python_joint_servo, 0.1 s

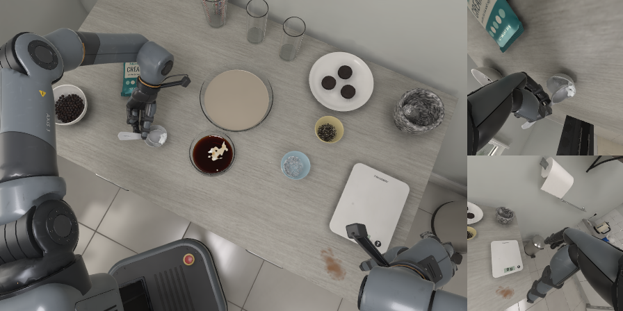R joints 92 45 -67 84 -113 80 -121, 618 3 406, 0 0 -100, 100 0 0, 96, tips 17 -13 122, 29 106 123, 6 107 125, -18 107 121. L joints 19 92 -79 70 -56 82 -124, 206 486 74, -38 -86 -33, 46 -49 74, 0, tips 17 -40 124, 24 -55 125, 6 -53 123, -14 -43 57. Torso joints 716. Camera 364 108 1053, 6 23 -97, 95 -32 -1
right.servo_j([1.598, 0.788, -1.161, 1.468, -1.974, 1.399, -2.110])
right.gripper.move(0.096)
right.move_thumb(0.017, -0.013, 0.122)
right.move_index(0.029, 0.106, 0.123)
right.move_middle(0.006, 0.107, 0.125)
right.move_ring(-0.018, 0.107, 0.121)
left.servo_j([0.331, 1.611, -1.375, 1.227, -0.969, 1.424, -2.165])
left.gripper.move(0.000)
left.move_thumb(0.017, -0.040, 0.124)
left.move_index(0.024, -0.055, 0.125)
left.move_middle(0.006, -0.053, 0.123)
left.move_ring(-0.014, -0.043, 0.057)
torso.move(0.716)

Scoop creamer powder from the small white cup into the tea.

left.servo_j([0.274, 1.620, -1.362, 1.215, -0.874, 1.387, -2.276])
left.move_thumb(0.019, -0.052, 0.119)
left.move_index(0.024, -0.049, 0.122)
left.move_middle(0.006, -0.047, 0.120)
left.move_ring(-0.013, -0.042, 0.057)
